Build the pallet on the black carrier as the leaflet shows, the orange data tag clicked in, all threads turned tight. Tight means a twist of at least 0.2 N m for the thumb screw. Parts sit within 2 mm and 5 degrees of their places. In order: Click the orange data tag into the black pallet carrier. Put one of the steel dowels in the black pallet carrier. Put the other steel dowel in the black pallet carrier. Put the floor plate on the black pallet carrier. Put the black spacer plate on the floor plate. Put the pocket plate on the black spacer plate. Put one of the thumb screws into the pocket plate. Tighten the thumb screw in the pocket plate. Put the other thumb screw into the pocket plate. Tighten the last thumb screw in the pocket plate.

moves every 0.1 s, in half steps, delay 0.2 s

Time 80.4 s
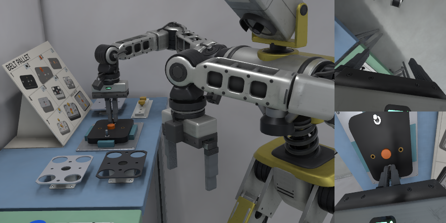C518 R450619594500600500400500509006e503561642 L505599447500600500558500419110e570556417

hold
R500500500500500500520
hold
hold
hold
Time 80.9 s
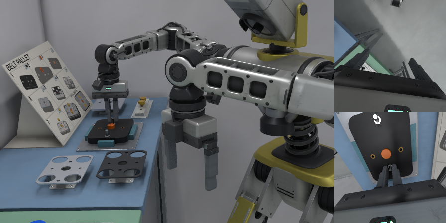C518 R450619594500600500400500509026e503561642 L505599447500600500558500419110e570556417

R499496501
R499480501
R499466513
R498464544
R496472577500500500529
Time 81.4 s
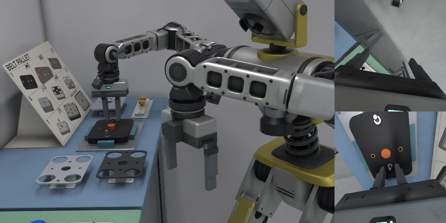C518 R449617594500600499400500508026e504561642 L505599447500600500558500419110e570556417

R494486597
R494498605
R493504609e537494509
R495504611
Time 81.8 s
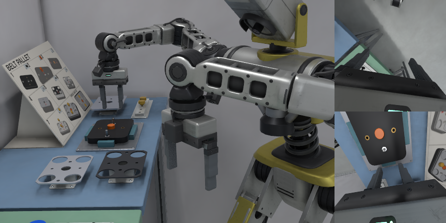C518 R449612608500600499400500509055e511558644 L505599447500600500558500419110e570556417

R495504611501498499500
R495504608
R494512599
R495518587
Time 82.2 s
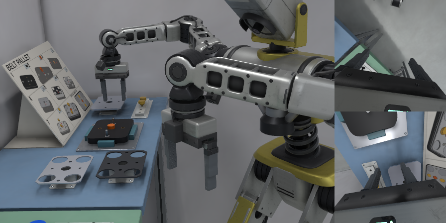C518 R448613632500600499400500508055e518556646 L505599447500600500558500419110e570556417

R496522564
R498518538
R498510517
Re501508501
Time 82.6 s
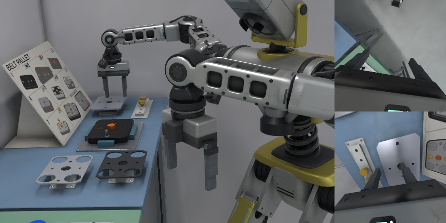C518 R447617652501600499400501508055e518557646 L505599447500600500558500419110e570556417

hold
hold
R503508500
R504516498
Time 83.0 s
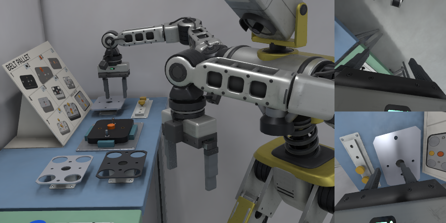C518 R446617653500600500400500508055e518558646 L505599447500600500558500419110e570556417

R503518500501500501500
R501514499
R500510500
R500510500
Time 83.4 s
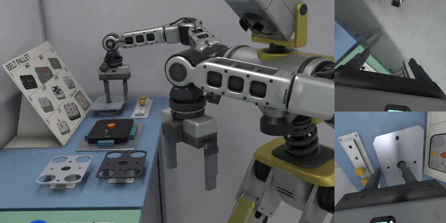C518 R447620653500600500400500508055e519558646 L505599447500600500558500419110e570556417

hold
R500502500500500500460
R500502500500500500460
R500502500500500500460
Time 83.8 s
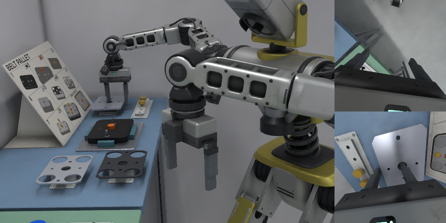C518 R447622653500600500400500508055e519558646 L505599447500600500558500419110e570556417

R499502499500500500460
R499502499500500500460
hold
R500500500
R500484500
R500464497
R502454486
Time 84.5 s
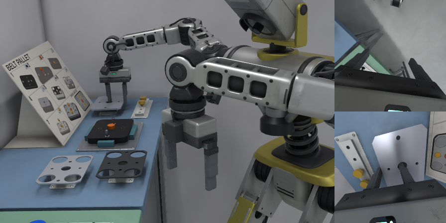C518 R447622653500600500400500508048e519558646 L505599447500600500558500419110e570556417

R505458467
R509476436
R513490407e510498501
R517496389e500502500
